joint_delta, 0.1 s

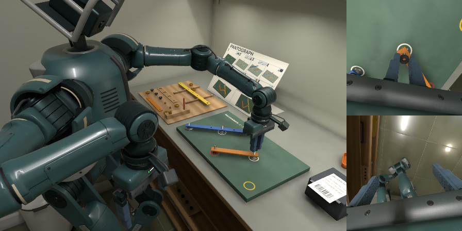R joints 127 81 -114 132 -77 96 -106, 311 -312 231, -1 0 -100, -38 -92 0, 110. L joints 87 19 -102 60 94 -77 -5, 584 136 74, 1 0 -100, -72 -69 0, 19. Torso joints 394. Base. Camera 466 -663 676, -20 83 -52, 97 22 -3

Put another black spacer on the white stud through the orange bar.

L495498500496497504499481 B500500500
